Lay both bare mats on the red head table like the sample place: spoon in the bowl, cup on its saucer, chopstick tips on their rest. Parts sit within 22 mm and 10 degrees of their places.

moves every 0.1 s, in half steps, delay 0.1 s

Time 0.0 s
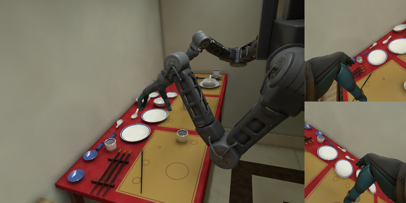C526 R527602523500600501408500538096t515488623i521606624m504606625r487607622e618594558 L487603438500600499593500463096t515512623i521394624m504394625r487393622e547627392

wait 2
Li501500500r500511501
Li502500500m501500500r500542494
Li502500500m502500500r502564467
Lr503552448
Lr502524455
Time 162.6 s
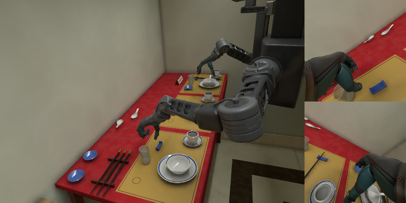C526 R577627594500600501422500562096t515488623i521606624m504606625r487607622e675620603 L474647452493600504593508464043t515482624i524425625m506424625r490460565e545579366

L410474449496498495500
L405490446498498494500
L404504442499498496500
L405518444499498496500
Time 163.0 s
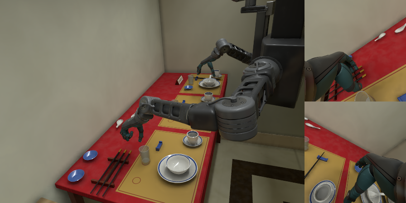C526 R577627594500600501422500562096t515488623i521606624m504606625r487607622e675620603 L456643442497600502594504466043t515482624i524425625m506424625r490460566e543579368

L409528445497498497500
L420532452497498497500
L433532461
L453524474499498498500
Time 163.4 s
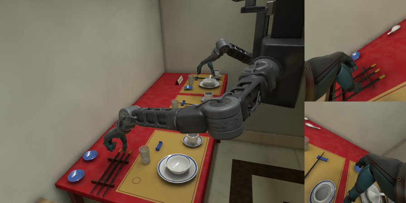C526 R577627594500600501422500562096t515488623i521606624m504606625r487607622e675620603 L439648431499600501594501467043t515482624i524425625m506424625r490460566e536581373

L472518483
L487508491
hold
hold
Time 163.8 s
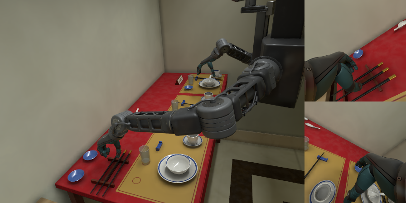C526 R577627594500600501422500562096t515488623i521606624m504606625r487607622e675620603 L433651428500600501595500467043t515482624i524425625m506424625r490460566e532582376

hold
L495512497
L488528493
L485550492
L488560493
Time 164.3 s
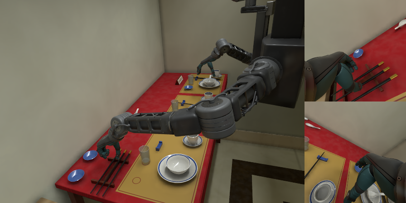C526 R577627594500600501422500562096t515488623i521606624m504606625r487607622e675620603 L432654427500600501595500468043t515482624i524425625m506424625r490460566e531583377

L495554495
L497538497
L499518498
hold
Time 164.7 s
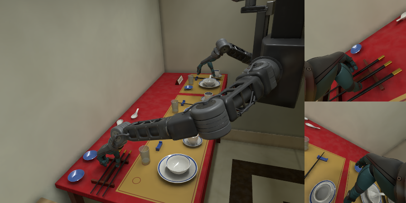C526 R577627594500600501422500562096t515488623i521606624m504606625r487607622e675620603 L431664426500600501595500467043t515482624i524425625m506424625r490460566e529585380

hold
hold
Lt500495500i500504500m500505500
L500502500
Lt500495500i500504500m500505500
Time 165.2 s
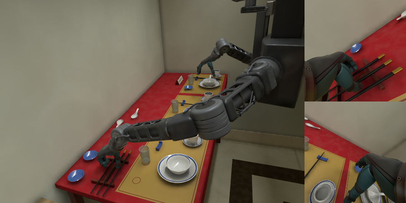C526 R577627594500600501422500562096t515488623i521606624m504606625r487607622e675620603 L431665426500600501595500467041t515481625i524425625m506425625r490460566e529585380

Lt500495500i500504500m500505500
Lt500496500i500504500m500505500
Lt500496500i500504500m500505500
Lt500495500i500504500m500505500
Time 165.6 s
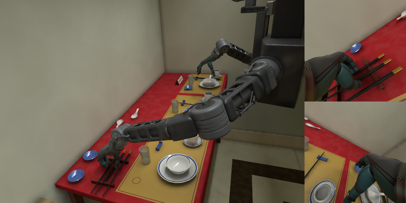C526 R577627594500600501422500562096t515488623i521606624m504606625r487607622e675620603 L431665426500600501595500467029t515475625i524431625m506432625r490460566e529585380

Lt500495500i500504500m500505500
Lt500495500i500504500m500505500
Lt500495500i500504500m500505500
Lt500495500i500504500m500505500
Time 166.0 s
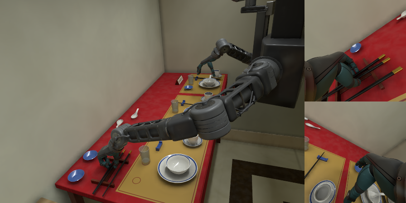C526 R577627594500600501422500562096t515488623i521606624m504606625r487607622e675620603 L431665426500600501595500467018t515470625i524436625m506438625r490460566e529585380

Lt500495500i500504500m500505500
Lt500495500i500504500m500505500
Lt500500499i500504500m500500499
Li500504500
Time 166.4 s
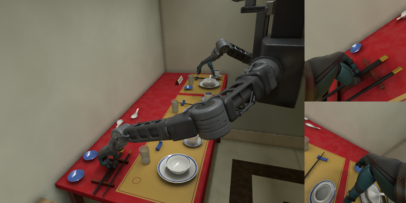C526 R577627594500600501422500562096t515488623i521606624m504606625r487607622e675620603 L431665426500600501595500467010t515466625i524441625m506442626r490460566e529585380

Lt500496499i500499500m500502499
Lt500490498i499501499m500505499r500500499
Lt501486497i499503499m500507498r500500497
L500492500t501486496i499505498m500508497
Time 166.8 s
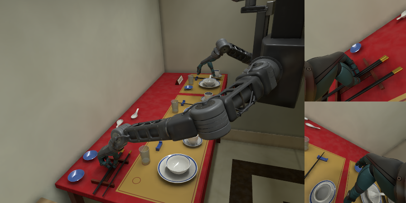C526 R577627594500600501422500562096t515488623i521606624m504606625r487607622e675620603 L431665426500600501595500467009t515466625i524441625m506442626r490460566e529585380

L500484500i499506498r500500497
L498472501r500500497
L500462500
L511448503498506501500r500500497
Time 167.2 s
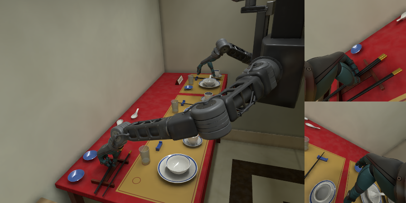C526 R577627594500600501422500562096t515488623i521606624m504606625r487607622e675620603 L431662426500600501595500467007t516464625i523442625m507443626r490460562e529585379

L525440507498514501500r500499497
L546444514500526500500
L561454516500534500500m499508496r500499497
L568460520498540501500r500499498
